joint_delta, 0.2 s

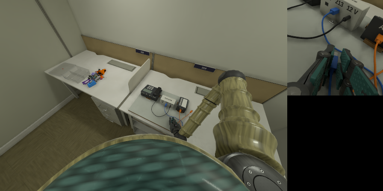R joints 86 40 14 130 -21 93 150, 485 -324 49, 85 -12 -52, -14 -99 0, 15. Torso joints 803. Camera 126 -10 897, 63 -8 -77, -13 -99 0

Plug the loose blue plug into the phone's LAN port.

R521509496523513500488486
